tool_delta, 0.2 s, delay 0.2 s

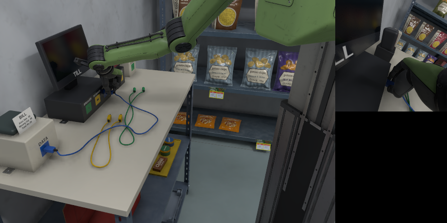R -234 491 1040, -11 99 11, 34 -7 94, 11, tips 12 37 123, 23 62 126, 7 63 125, -10 43 56. Base. Camera 539, 0 49 87, 100 0 0

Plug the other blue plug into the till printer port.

R508494498502502499490t510544472i496473488m498474486r500499501
